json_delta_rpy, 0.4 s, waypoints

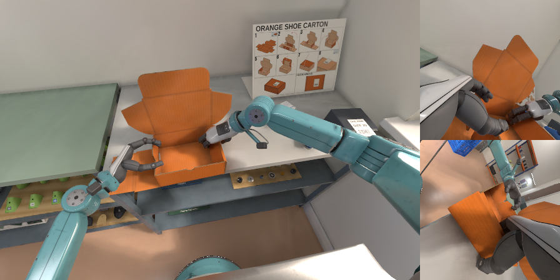R 522 -96 827, 37 2 -93, -4 100 0, 42, tips 15 18 124, 22 75 126, 4 75 125. L 474 96 879, 9 -98 -19, -99 -6 -16, 56, tips 21 -11 125, 21 -82 125, 5 -83 125. Base. Head -10 52. Camera 151 -13 1330, 61 -11 -79, -17 -99 0

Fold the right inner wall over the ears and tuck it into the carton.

{"right": {"position": {"x": 0.6, "y": -0.3, "z": -0.5}, "rotation": {"roll": 0.5, "pitch": 0.0, "yaw": -0.1}, "thumb": {"thumb_x": 0.2, "thumb_y": 0.2, "thumb_z": 0.0}, "index": {"index_x": -0.1, "index_y": -1.9, "index_z": -0.1}, "middle": {"middle_x": -0.2, "middle_y": 0.6, "middle_z": -0.1}}, "left": {"position": {"x": 0.9, "y": -0.1, "z": 0.3}, "rotation": {"roll": -0.1, "pitch": 0.0, "yaw": 0.0}, "grip": 0.57, "thumb": {"thumb_x": -5.1, "thumb_y": -0.7, "thumb_z": -0.1}, "index": {"index_x": 0.0, "index_y": -0.2, "index_z": 0.0}, "middle": {"middle_x": -1.2, "middle_y": 1.5, "middle_z": -0.5}}, "base": {"forward": 0.0, "left": -0.3, "turn_left": 0.0}, "head": {"pan": 0.1, "tilt": 0.0}}
